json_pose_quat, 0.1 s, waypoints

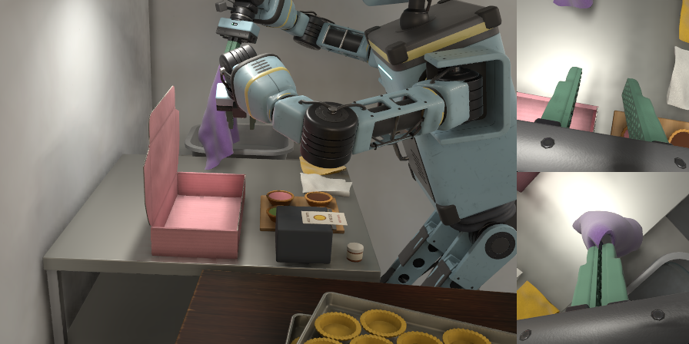R 559 -193 293, 26 34 -90, 84 -54 4, 2. L 508 60 191, -1 -60 -80, -100 2 0, 41. Base. Camera 460 1450 580, 0 -94 -35, -100 -1 3
{"right": {"position": [0.559, -0.193, 0.293], "rotation": [0.090, -0.853, -0.472, -0.202], "gripper": 0.002}, "left": {"position": [0.508, 0.060, 0.191], "rotation": [0.224, 0.664, -0.678, 0.221], "gripper": 0.041}, "base": [0.000, 0.000, 0.000]}

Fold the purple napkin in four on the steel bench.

{"right": {"position": [0.538, -0.198, 0.322], "rotation": [0.127, -0.797, -0.557, -0.195], "gripper": 0.000}, "left": {"position": [0.513, 0.050, 0.195], "rotation": [0.243, 0.657, -0.672, 0.242]}}
